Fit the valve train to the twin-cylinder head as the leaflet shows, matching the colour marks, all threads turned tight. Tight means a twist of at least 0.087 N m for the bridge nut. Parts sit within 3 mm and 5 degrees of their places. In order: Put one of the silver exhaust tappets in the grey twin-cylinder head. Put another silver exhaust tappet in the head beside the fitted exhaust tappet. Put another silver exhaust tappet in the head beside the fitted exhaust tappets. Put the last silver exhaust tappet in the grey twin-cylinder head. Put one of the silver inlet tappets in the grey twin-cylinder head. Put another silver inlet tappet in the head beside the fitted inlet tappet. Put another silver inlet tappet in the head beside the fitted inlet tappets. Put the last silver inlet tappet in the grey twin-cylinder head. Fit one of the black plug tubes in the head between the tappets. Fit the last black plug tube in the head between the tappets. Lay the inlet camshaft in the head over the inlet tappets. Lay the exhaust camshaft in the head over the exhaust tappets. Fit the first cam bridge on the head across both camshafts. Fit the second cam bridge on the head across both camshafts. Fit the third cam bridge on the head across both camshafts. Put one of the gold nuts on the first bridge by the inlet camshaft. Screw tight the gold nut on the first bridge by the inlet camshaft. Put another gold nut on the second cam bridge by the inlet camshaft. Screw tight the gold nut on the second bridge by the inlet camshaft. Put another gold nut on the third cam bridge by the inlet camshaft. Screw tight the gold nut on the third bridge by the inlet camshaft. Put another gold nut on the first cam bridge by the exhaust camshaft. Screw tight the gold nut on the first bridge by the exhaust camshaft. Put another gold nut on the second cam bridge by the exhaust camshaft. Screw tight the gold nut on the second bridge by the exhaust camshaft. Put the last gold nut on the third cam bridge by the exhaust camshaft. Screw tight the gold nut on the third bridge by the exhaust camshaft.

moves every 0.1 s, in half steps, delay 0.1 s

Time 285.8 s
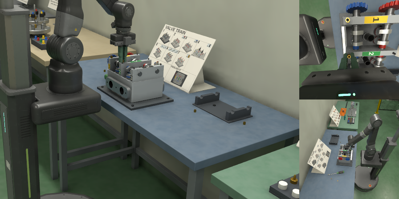C521 R477631700500600500590500543009e426501671

R502502501500616500500
R502502501500616500500
R502502501500618500500
R502502501500618500500
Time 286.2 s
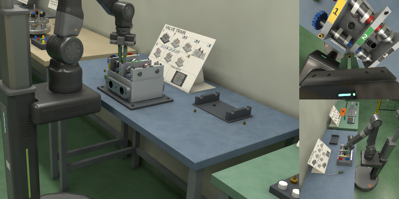C521 R477631700500600500591500459009e426501671

R502502501500618500500
R502502501501618498500
R502502501501618498500
R503502499500618500500
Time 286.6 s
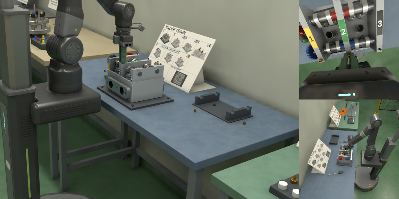C521 R477631700500600500537500407009e426501671

R503502499500616500500
R503502499500616500500
R503502499500618500500
R503502499500618500500
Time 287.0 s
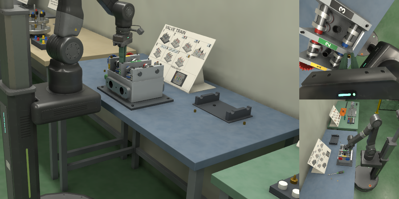C521 R477631700499600500444500417009e426501672

R503502499498618499500
R503502499498610499508
R501502498500572500500
R500500500501530498500
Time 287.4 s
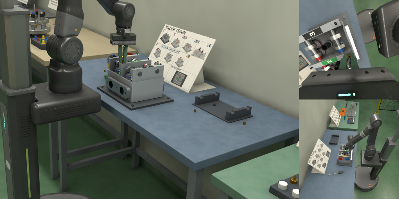C521 R477631700499600500403499476009e426501672

hold
hold
hold
R500500500
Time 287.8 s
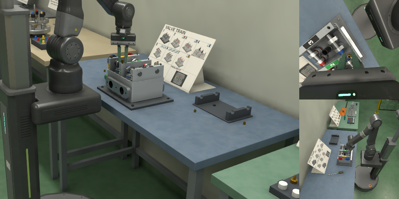C521 R477631700500600500401500489017e426501671

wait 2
R501500498500454500500
R501500498500408500500
R500500500500390500500
R500500500500390500500
